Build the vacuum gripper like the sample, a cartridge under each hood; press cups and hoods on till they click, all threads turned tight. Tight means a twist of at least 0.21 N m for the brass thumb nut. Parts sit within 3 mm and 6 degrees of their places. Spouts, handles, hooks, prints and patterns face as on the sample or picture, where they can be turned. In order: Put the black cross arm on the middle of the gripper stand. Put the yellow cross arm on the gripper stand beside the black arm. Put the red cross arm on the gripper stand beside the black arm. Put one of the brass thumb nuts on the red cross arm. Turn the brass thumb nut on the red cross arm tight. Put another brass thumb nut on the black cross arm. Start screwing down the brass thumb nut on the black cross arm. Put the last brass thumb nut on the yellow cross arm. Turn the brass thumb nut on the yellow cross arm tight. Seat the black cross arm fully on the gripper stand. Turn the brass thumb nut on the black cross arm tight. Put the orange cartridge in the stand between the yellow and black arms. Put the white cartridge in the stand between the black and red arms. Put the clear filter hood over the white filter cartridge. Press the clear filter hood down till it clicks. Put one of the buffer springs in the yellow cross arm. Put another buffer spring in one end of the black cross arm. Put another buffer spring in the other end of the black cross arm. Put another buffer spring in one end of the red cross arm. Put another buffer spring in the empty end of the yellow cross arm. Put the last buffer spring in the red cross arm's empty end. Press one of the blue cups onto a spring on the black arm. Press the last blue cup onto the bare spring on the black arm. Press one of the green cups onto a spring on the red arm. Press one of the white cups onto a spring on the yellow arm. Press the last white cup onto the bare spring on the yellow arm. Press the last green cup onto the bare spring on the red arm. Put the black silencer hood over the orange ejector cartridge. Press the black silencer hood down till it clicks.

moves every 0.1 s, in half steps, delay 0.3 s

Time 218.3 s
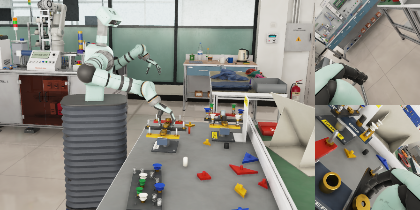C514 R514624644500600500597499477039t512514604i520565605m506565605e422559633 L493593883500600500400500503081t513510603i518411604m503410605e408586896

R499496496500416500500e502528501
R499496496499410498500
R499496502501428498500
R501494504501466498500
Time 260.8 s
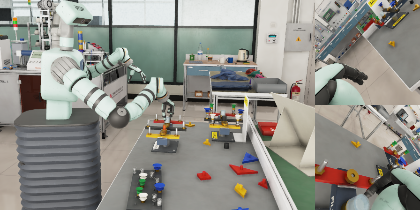C514 R517619659497600499574503567014t514520605i513554605m506538553e463599585 L469593778500600500400500503081t513510603i518411604m503410605e384586791

Rt499499500
R499496498t499499500i500502500
R497486497501500498500t499498500i500502500
R495474497t500498500i500503500
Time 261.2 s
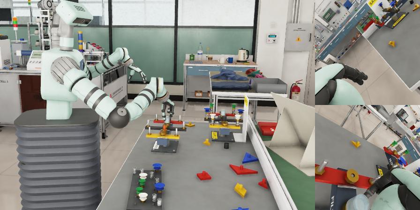C514 R517619659497600499574503567016t513518605i513555605m506538553e463599585 L469593778500600500400500503081t513510603i518411604m503410605e384586791

R495470497501500498500t500494500i500507500m500500503
R495474497501500496500t500497500m500500505
R495484497i500505500m500499506
R498492499502500499500m499499506
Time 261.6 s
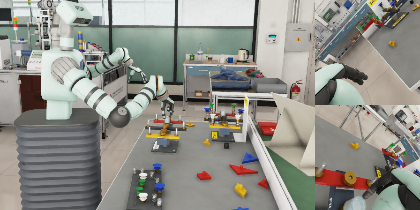C514 R516615659499600500574501567020t513516605i513559605m506537554e464597584 L469593778500600500400500503081t513510603i518411604m503410605e384586791

hold
Rt500501500
Rt500504500i500497500m500501501
Rt500510500i500491500
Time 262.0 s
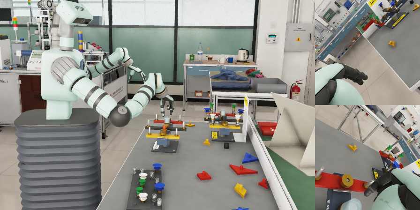C514 R516614659500600500574500567024t513514605i513564605m505536561e464597584 L469593778500600500400500503081t513510603i518411604m503410605e384586791

Rt500513500i500488500
Rt500512500i500488500m500500501
Rt500504499i500496499
Rt500501500i500498500
Rt500501500i500498500
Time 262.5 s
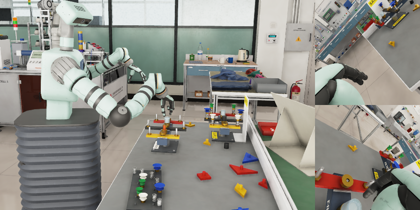C514 R516614659500600500574500567010t513523605i513555606m505537562e464597584 L469593778500600500400500503081t513510603i518411604m503410605e384586791

Rt500506499i501493499m500500499
Rt500502500i500498500m500500499
Rt500503499i500497499
Rt500500501i500502500
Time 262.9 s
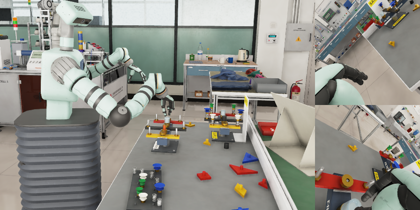C514 R516614659500600500574500567003t513528605i513550605m505537563e464597584 L469593778500600500400500503081t513510603i518411604m503410605e384586791

Ri500501500m500500501
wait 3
Rt500500499
hold
R498502499
R498508499
R499512496
R499512496
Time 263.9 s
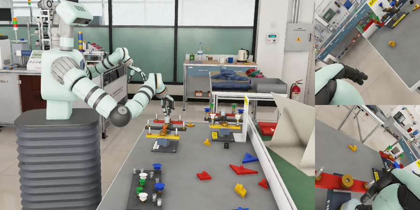C514 R516614659500600500574500567000t513530604i513549605m505537563e464597584 L469593778500600500400500503081t513510603i518411604m503410605e384586791

R498512499
R499518498t500503499i500498499m500500499
R499522496t501508498i501493498m500500497
R501526496t501513496i502489496
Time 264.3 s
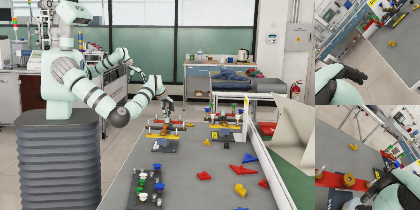C514 R516616659500600501574499567000t513530604i513549605m505537563e463598584 L469593778500600500400500503081t513510603i518411604m503410605e384586791

R501526496m500500497
Rm500500497
hold
Rm500500497
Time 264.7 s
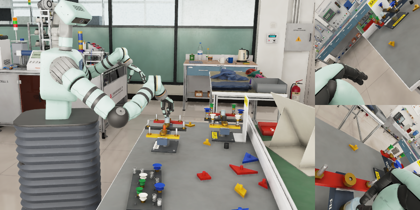C514 R515616659500600501574499567000t512533603i515541602m505537560e463598584 L468593777500600500400500503081t513510603i518411604m503410605e384586791

Rt501495502i499508503m500499500
Rm500500505
R506502498t502495502
R504502499t502495502i499506502
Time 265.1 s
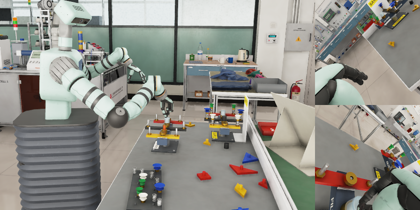C514 R515616659500600500574500567000t512533603i515543603m505537557e463598584 L468593777500600500400500503081t513510603i518411604m503410605e384586791

Rt501495502i498506502
Rt500497501
Rt500497501i498505501
R497504497i499505501
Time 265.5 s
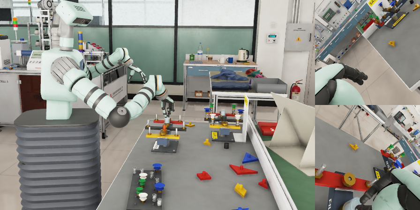C514 R516616659500600500574500567001t513529604i514547605m505537562e464598584 L469593778500600500400500503081t513510603i518411604m503410605e384586791

R498494492t500490501i498511500 L499498498
R497480484t500488500i499518500
R495478456500498500500t500486499i500518499
R490488417500496500500i501511499
